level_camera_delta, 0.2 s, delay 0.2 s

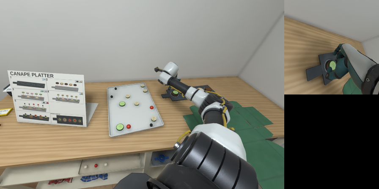R 238 521 665, 9 99 -8, 52 3 85, 31, tips 16 15 107, 16 79 108, 6 43 74, -10 40 65, -21 39 59. Base. Head -46 40. Camera 586, 2 67 74, 100 -3 0

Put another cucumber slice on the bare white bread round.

R407502460498467500499t500499500i500500500m500500500r500500501l500500501 B500500500
